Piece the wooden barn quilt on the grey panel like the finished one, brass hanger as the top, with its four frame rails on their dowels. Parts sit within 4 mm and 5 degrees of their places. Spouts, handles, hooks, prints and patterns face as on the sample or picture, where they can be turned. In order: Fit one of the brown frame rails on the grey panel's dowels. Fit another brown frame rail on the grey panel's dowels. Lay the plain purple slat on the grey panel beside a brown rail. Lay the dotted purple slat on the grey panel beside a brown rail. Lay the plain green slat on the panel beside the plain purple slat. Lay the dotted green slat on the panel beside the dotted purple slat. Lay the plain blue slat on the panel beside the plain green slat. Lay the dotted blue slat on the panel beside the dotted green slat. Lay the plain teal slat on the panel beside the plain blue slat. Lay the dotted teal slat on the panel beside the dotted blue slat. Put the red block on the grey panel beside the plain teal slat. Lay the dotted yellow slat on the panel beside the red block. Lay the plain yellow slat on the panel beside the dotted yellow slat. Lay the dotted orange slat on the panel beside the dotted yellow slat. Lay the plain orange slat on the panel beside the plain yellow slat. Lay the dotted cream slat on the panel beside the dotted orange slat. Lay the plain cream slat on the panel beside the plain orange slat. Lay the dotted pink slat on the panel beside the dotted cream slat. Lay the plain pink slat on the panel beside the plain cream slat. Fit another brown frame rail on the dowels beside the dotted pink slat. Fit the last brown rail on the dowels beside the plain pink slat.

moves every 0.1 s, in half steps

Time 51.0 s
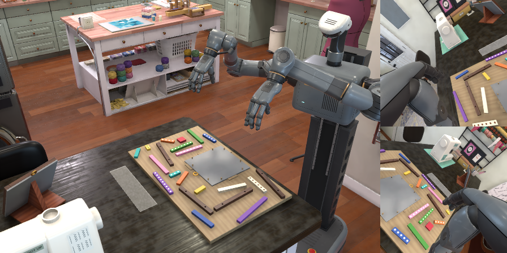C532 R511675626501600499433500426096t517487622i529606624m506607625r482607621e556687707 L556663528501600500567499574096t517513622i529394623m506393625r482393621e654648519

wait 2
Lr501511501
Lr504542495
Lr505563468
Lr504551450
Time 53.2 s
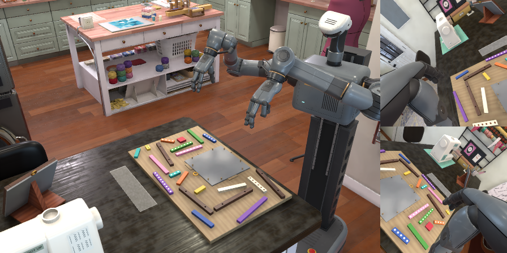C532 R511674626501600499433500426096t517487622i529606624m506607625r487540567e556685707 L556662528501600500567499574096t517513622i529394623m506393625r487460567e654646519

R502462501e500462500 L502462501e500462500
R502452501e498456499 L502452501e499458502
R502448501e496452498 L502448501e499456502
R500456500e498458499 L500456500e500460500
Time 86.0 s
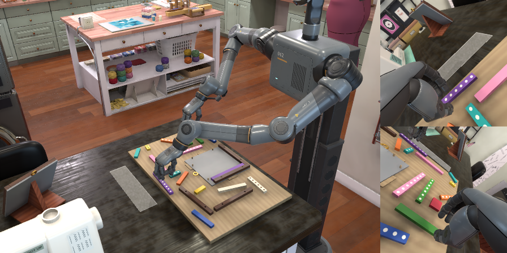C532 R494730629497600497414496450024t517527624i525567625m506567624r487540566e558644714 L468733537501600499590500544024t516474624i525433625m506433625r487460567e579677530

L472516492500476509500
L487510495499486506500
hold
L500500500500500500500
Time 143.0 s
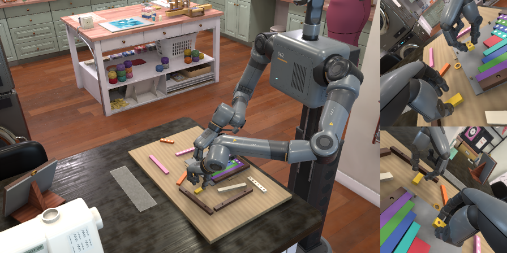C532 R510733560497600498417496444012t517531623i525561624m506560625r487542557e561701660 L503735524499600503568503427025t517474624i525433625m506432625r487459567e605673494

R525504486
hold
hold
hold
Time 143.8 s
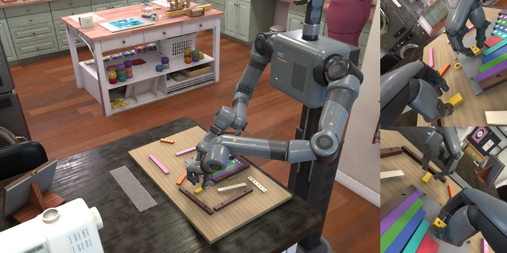C532 R511736559498600499420498440014t517531624i525562625m506560625r486543557e561701660 L503735524499600503568503427025t517474624i525433625m506432625r487459567e605673494

R500512500t500499500i500501500m500501500r500499500
R501506498t500498500i500502500m500502500
R501502498t500498500i500503500m500502500
Rt500497500i500503500m500503500
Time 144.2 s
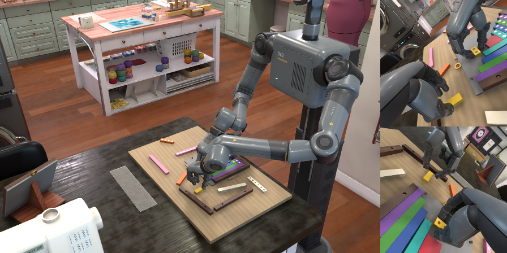C532 R511738559498600499420498440018t517529624i525564624m506563625r487542557e561701660 L503735524499600503568503427025t517474624i525433625m506432625r487459567e605673494

hold
Rt500497500
R499500502501500498500
R498498499507502490500
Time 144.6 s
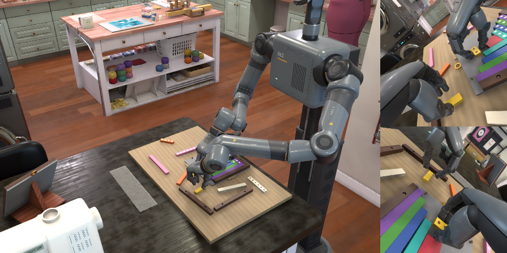C532 R511738559500600500420500440022t517526623i525566624m506565625r487542557e561701660 L503735524499600503568503427025t517474624i525433625m506432625r487459567e605673494

R496494498513504480500
R496492498518504473500m500503500r500500502
R497494496518504473500t500501500i500501500r500499505
R496494495518504473500r500498506
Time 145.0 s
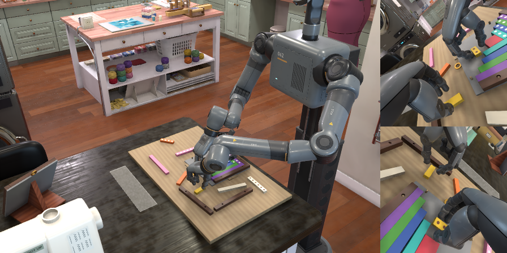C532 R511737559516598511420519443024t517526624i525566624m506567625r487541559e556701652 L503735524499600503568503427025t517474624i525433625m506432625r487459567e605673494

R496494498517504475500i500501500r500499506 L502502501
R509496505510502485500r500500505 L502512501
R519498512505502496500e501500507 L502524501
R522498514 L502524501
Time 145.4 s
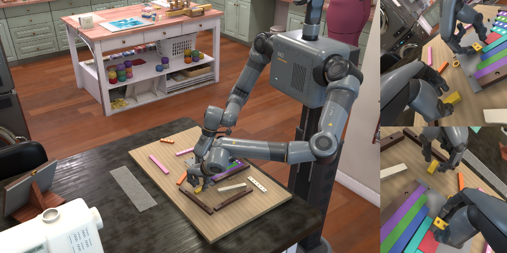C532 R514736560528594518422533447024t517527624i525567625m506567625r487540566e553700647 L503739524499600503568504427025t517474624i525433625m506432625r487459567e604673494

R520498513500500500500 L502520501t500497500i500503500m500503500
R516500508 L502514501t500495500i500505500m500505500
R510498503 L500510500t500495500i500505500m500505500
R497486494 Lt500496500i499505500m500506500
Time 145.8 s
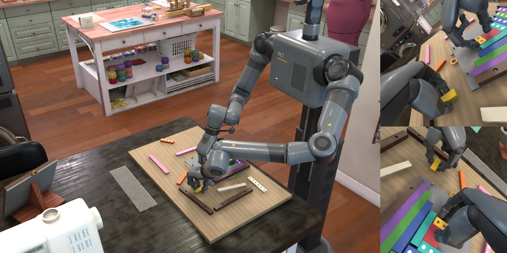C532 R516735562528594518422533447024t517527624i525567625m506567625r487540566e555701649 L503741524499600503568504427016t517470624i525437625m506437625r487459567e604675496

R485474490500498500500 Lt500496500i499505500m500506500
R476474503496494503500 Lt500498499i500501499m500501499
R469482525493488505500 L501498498t500494498i500502499m500501498r500500499
R455488549492482507500 L503486499t501490497i500504499m500503498r500500497
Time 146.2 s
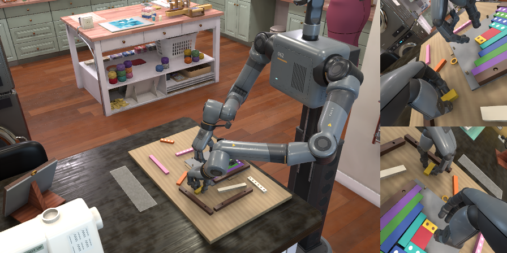C532 R510730564524596517425529441024t517527624i525567625m506567625r487540566e552700651 L503741524499600503568503427014t517469623i525438625m506438624r487459566e604674495

R440494564489480508500 L502470505t501490497i500505498m500504498
R435498570489478508500 L503466520500502500500m500505498r500500497
R434500572489478508500 L507472539500504500500i500506498r500500497
R433498569489478508500 L512482565500506500500t501491498r500500497
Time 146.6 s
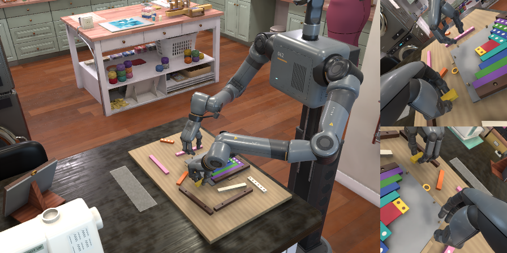C532 R498730577517598513433521429024t517527624i525567625m506567625r487540566e551696665 L504735528498600503567503426013t517468623i525439624m506439624r487459562e605673494

R433498569489478508500 L517490585500508500500r500500497e500506504
R435500570489478508500 L518496595500508500500
R434500572488478510500 L517498597500508500500i500505499r500499497
R434500572488480510500 L519500598500508500500
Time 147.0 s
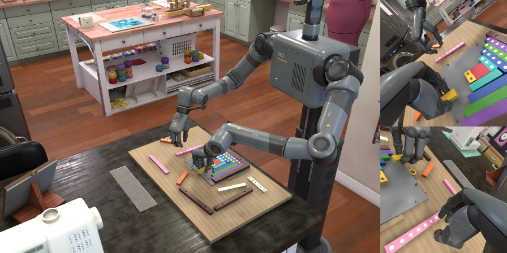C532 R481730594508600505447509416024t517527624i525567625m506567625r487540566e550691677 L508733550499600503562503422013t517468623i525439625m506439624r487459558e605676496

R435500570489480508500 L520500596500508500500
R435506570491478509500 L520502596502508501500t501490497r500499498
R436510566491478509500 L518504591502508501500
R448514552492482507500 L512506572500506500500
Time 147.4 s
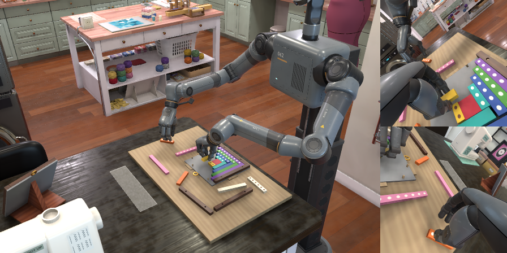C532 R467731608501600499461499408024t517527624i525567625m506567625r487540566e547685684 L512734570498600504557504418012t517468623i525439625m506439624r486458556e602680502

R463514537492484507500 L510506550500504500500
R484510519 L505504525
hold
R503500499500500500500
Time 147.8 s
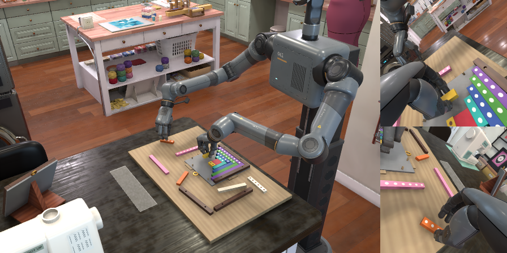C532 R464733611499600495466495406024t517527624i525567625m506567625r487540566e546683684 L513735575498600503556504418012t517468623i525439625m506439624r486458556e601682505

hold
hold
L499508502500506496500
L498516504501512494500t501493498i500504499m500503499
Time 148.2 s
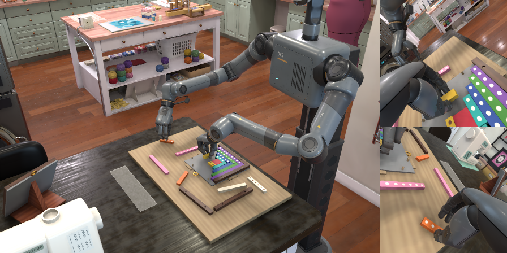C532 R464733611499600495466495406024t517527624i525567625m506567625r487540566e546683684 L513736575501600504554503416013t517468623i525439625m506439624r486458556e600681505

L498518504t500498500i500501500m500501500
L500516500t500501500i500499500m500499500
L502512501t500501500i500499500m500499500
L502506501t500501500i500498500m500498500
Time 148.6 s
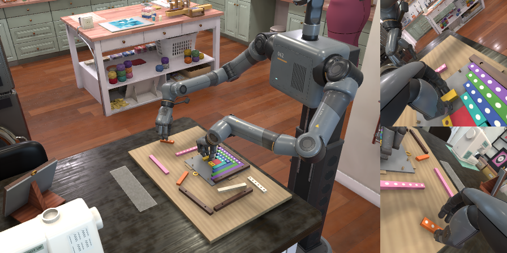C532 R464733611499600495466495406024t517527624i525567625m506567625r487540566e546683684 L513739576501600504552503415016t517470624i525437625m506437625r486458556e599681506

R500500500 Lt500502500i500497500m500497500
Lt500504500i500496500m500496500
Lt500503500i500496500r500501503
Li500498500r500502506
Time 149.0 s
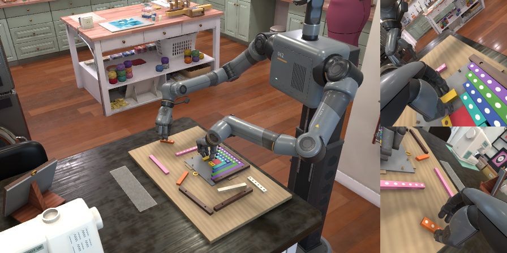C532 R464733611499600495466495406024t517527624i525567625m506567625r487540566e546683684 L513739576501600504552503415023t517473624i525433625m506433625r487458558e599682506

L500500500496500498500r500502507
L501498503488498492500r500501506
R500502500 L500496504478498486500r500500504
R500514500 L497494505472496485500r500500503
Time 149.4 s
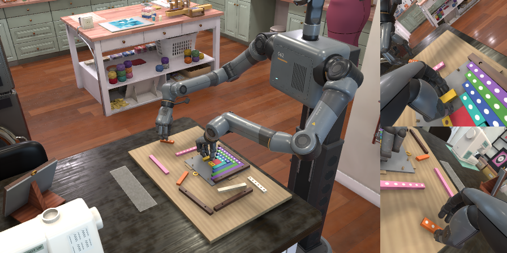C532 R464733611499600495466495406024t517527624i525567625m506567625r487540566e546683684 L513739576508599493553489416024t517473624i525433625m506433625r487460565e595680508

R502524501 L495494506472496485500
R502524501500498500500 L495496504472496484500
R500520500t500503500i500498500m500496499 L498496504474496484500
R500514500t500505500i500495500m500494499 L505496494482498491500
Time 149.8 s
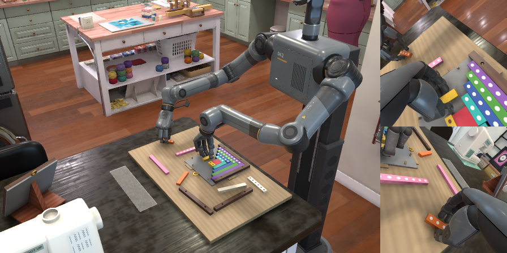C532 R464738611499600495467495406021t517528624i525566625m506565625r487540566e547685683 L513737576519595474553467422024t517473624i525433625m506433625r487460566e585676513

R501506498 L514498482
R503502499t500504500i500495500m500495500 L519498476
Rt500504500i500495500m500496500 L520498479
Rt500501500i500499500m500501500 L515500485
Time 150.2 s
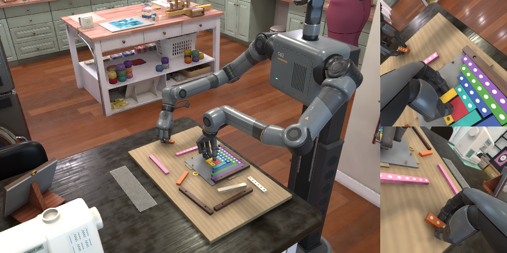C532 R464739611499600495467495406014t516530624i525561625m506561625r487540566e547685683 L517737572520594473553466422024t517473624i525433625m506433625r487460566e588675510

R500498500t501506498i500499499m500499499r500500499 L507498495
R499486502t501510497i500497498m500497498r500500497 L497486505
R501472498500502500500t501510497i500496498m500495498 L492474512
R513468484502508501500i500494498r500500497 L496472495503492504500
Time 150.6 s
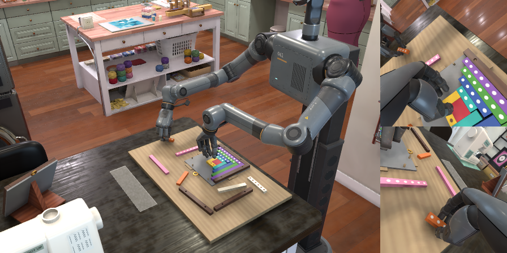C532 R464735611499600495465496406013t517532623i525562624m506561624r487540564e547684684 L516734572520594473553467422024t517473624i525433625m506433625r487460566e587675510

R528472467503516499500r500500497 L505480464507484508500
R549480440501522498500 L513488430510478512500
R565488419500524500500t501509497r500500497 L518494408512476515500
R570496412499524502500e541544465 L518498399512474515500
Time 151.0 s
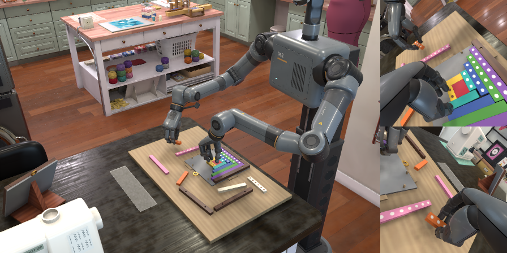C532 R475732597499600497451497413013t517532623i525561624m506561624r487540560e552688682 L518731557514598483568478430024t517473624i525433625m506433625r487460566e599676500

R570500412499526502500r500501497 L517500401511474513500
R569500414500526500500 L517500403511474513500e581490456
R568500416500526500500 L517500403511474514500
R568500416500526500500t501509498r500501499 L517498403512474515500
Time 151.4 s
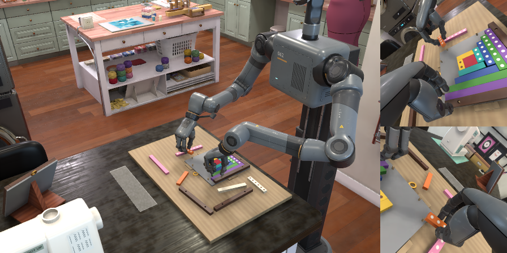C532 R490732579499600497435496424013t517532623i525561624m506561624r487541558e560698671 L522731536506600494583492444024t517473624i525433625m506433625r487460566e617675490

R570500412500526500500 L517498405513474514500
R570500412502526501500 L515498422510476512500
R565504419501526503500 L511498447506480510500
R551506436499522502500 L504498475504488505500
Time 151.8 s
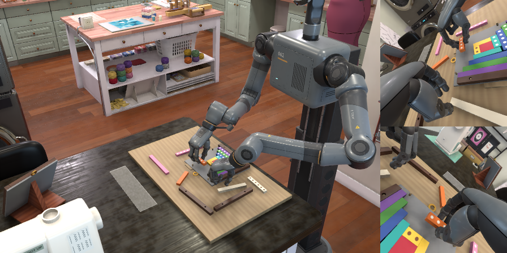C532 R503732562498600497422496437013t517532623i525561624m506561624r487542557e569704655 L524731522499600501590502457024t517473624i525433625m506433625r487460566e631673487

R535506458500518500500e509506466
R517506480e496502487
R503504495e496500498
R500500500e499500502
